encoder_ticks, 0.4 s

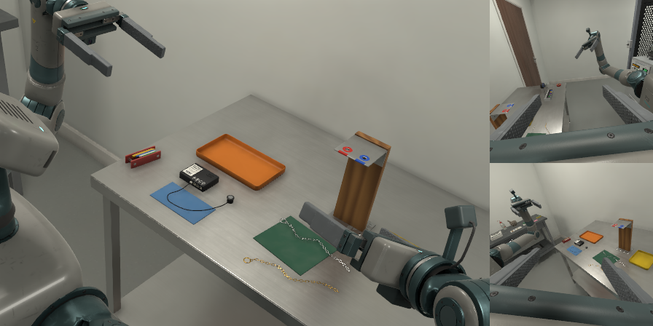R joints 52 73 16 111 -47 90 18, 397 -375 1312, 41 84 -36, 75 -54 -39, 128. L joints 71 39 0 118 -60 86 6, 435 176 1333, 10 -97 -20, -99 -11 3, 128. Torso joints 624. Camera -185 -653 1837, 63 52 -58, 69 -71 11
2638,2874,2233,3316,1511,3067,2248,128,2851,2486,2053,3388,1365,3021,2121,128,624

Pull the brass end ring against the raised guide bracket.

2640,2875,2231,3315,1511,3067,2248,128,2755,2494,1986,3491,1213,2995,2162,128,623
